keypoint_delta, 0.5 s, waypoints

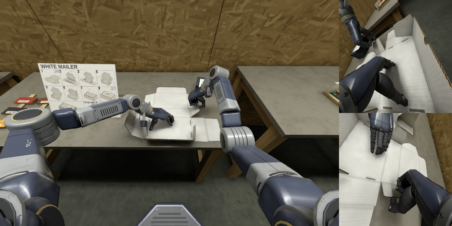R 155 538 531, 19 98 -7, -91 21 37, 3, tips 16 20 108, 20 35 72, 6 40 64, -10 40 66, -21 39 60. L -44 577 423, 2 100 1, -96 3 -29, 96, tips 15 16 122, 20 -102 125, 3 -111 123, -13 -107 121, -28 -103 103. Base. Head 0 48. Camera 590, 0 74 67, 100 0 0

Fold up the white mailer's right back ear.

R456495497462508514469501511t501504498i500500500m500500501r500500500l500500500 L499517500498496497490503493t499490503i500499500m501506503l500499499 B500500501
